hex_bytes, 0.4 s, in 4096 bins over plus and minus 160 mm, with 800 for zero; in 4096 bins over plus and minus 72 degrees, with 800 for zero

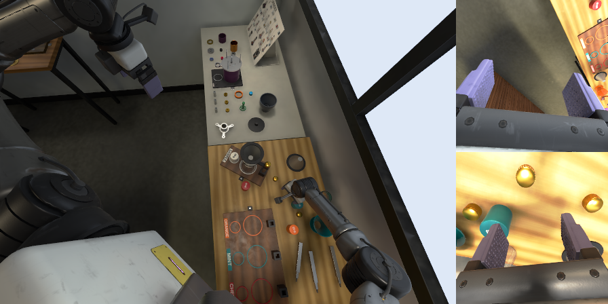R 307 879 122, 0 100 -1, -57 0 82, 72. L -216 340 325, 0 100 0, 77 0 -64, 94. Base. Head 40 69. Camera 962, 0 93 36, 100 0 0

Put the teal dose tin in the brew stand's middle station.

7F16E78038017FF6CD3BE800800800800800800000800800800800800
